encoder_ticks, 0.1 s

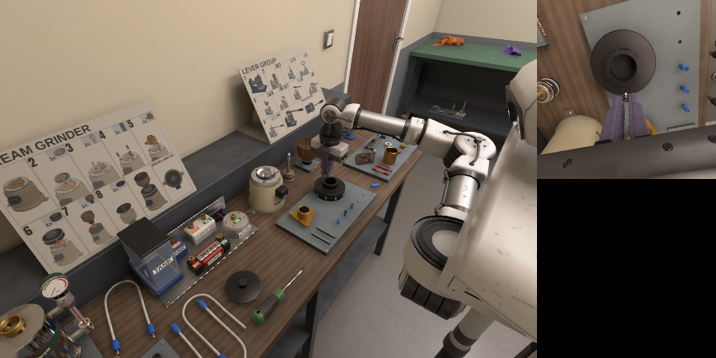R joints 88 103 -83 101 -76 95 -76, 641 -295 103, -1 0 -100, -100 1 1, 8. Torso joints 580. Base. Camera 262 440 697, 52 -60 -61, -76 -64 -2
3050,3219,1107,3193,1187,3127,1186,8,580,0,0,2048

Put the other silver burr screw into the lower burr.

2955,3238,1106,3135,1201,3136,1227,0,580,0,0,2048
